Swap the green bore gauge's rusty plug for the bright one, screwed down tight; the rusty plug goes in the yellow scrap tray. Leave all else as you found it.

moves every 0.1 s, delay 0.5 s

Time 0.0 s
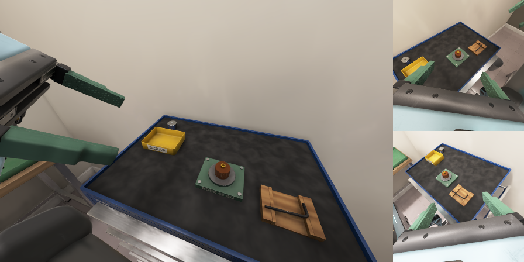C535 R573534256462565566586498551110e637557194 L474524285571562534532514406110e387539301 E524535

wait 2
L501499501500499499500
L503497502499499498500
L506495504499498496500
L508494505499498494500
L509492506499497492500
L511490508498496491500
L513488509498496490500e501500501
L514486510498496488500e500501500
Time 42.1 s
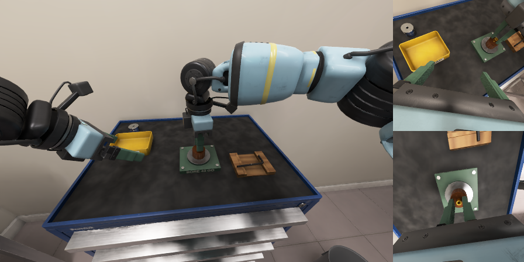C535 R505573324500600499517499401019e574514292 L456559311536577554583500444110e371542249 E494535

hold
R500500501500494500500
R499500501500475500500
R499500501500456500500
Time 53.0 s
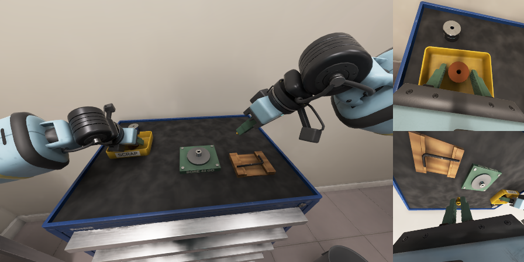C535 R535556322466585540419495442012e622536278 L440583344499577564600500501057e381550261 E494535

L493474514500499500500
L487488527500497500500
L483501536500496500500e511497510
L484508534500497500500
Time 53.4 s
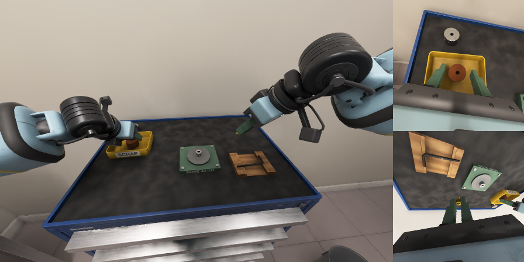C535 R535556322466585540419495442012e622536278 L440573344499577564600500501060e381546261 E494535

L488505526501498500500
L493504513
hold
L500500500
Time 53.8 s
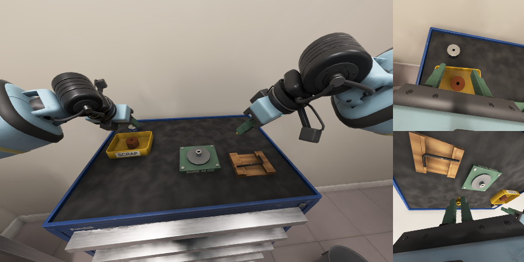C535 R535556322466585540419495442012e622536278 L436567352498577564600500503060e383543264 E494535

hold
hold
hold
L499510508500500500494
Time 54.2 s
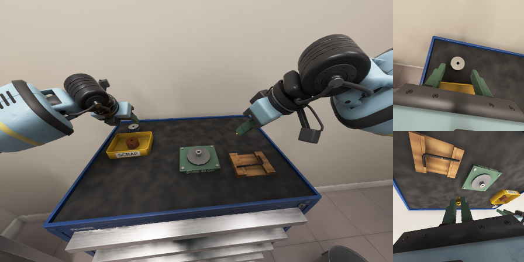C535 R535556322466585540419495442012e622537278 L432569361496577564600500506060e387544267 E494535

L498519515
L498522515
L499517511
L500515508
L500514507
L499515507
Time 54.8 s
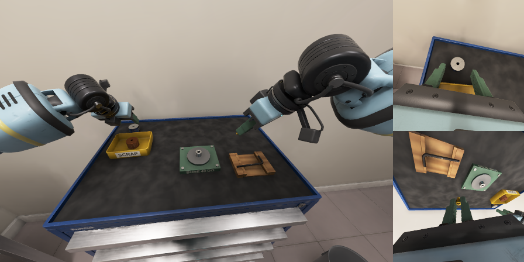C535 R535556322466585540419495442012e622537278 L431572364496576564600500506054e388546268 E494535

L499514506
L500509503
hold
L500500500
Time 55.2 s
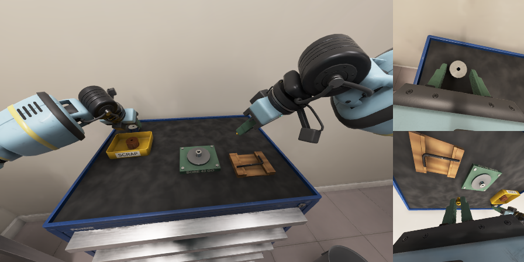C535 R535556322466585540419495442012e622536278 L431579368496576564600500506054e390548269 E494535

L500500500500500500460
L500500500500500500460
L500500500500500500460
L500500500500500500460
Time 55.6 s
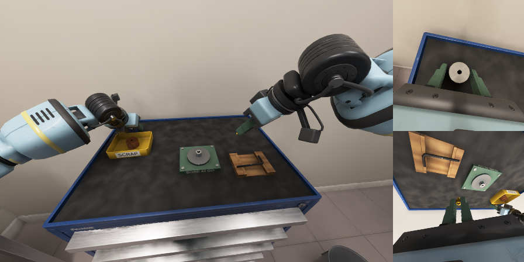C535 R535556322466585540419495442012e622536278 L431584370496576564600500506054e391551270 E494535

L500500500500500500490
L500500500500500500490
L500500500500500500490
hold
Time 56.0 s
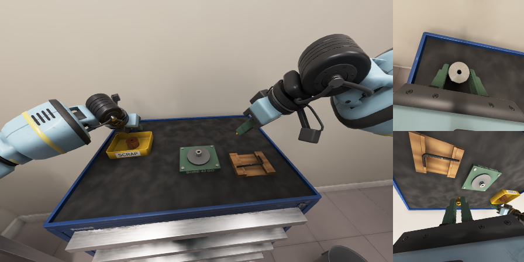C535 R535556322466585540419495442012e622537278 L431584370496576564600500506042e391551270 E494535

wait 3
L500491500
L500481500
L501468500
L504463498
L517468490500503500500
L531478482500507500500e500487499
L542488476500509500500
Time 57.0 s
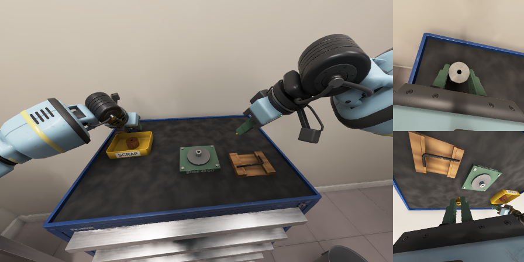C535 R535556322466585540419495442012e622536278 L431582370496577564600500506042e391550270 E494535

L546495473500509500500
L548500471500510500500
L548499472500511500500
L548499472500510500500
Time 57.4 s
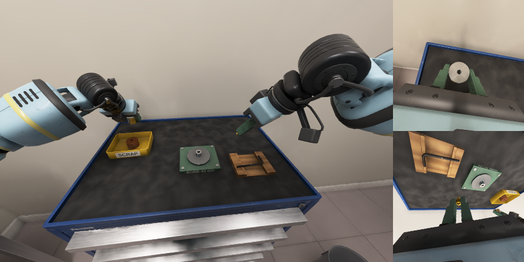C535 R535556322466585540419495442012e622536278 L436569367498577564600500503042e392545271 E494535

L548499472500510499500
L548499471500510499500e515496509
L548499471500510500500e517495510
L548499471500510500500e521496511
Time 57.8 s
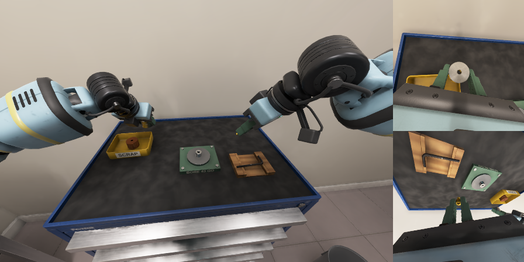C535 R535557322466585540419495442012e622537278 L458568354509576564599500486042e395543273 E494535

L548500472500511500500e523497511
L548499472500511500500
L545502472500510500500
L532507481500506499500
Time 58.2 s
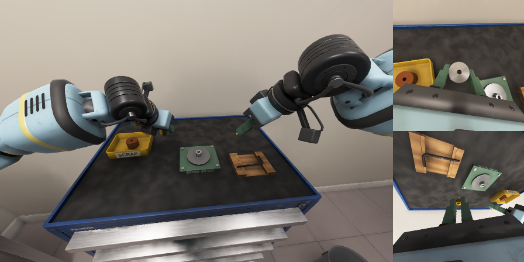C535 R535556322466585540419495442012e622536278 L477567343517576562596500474042e399542275 E494535

L516514490500503499500
L505511496
L501504499500501500500
hold
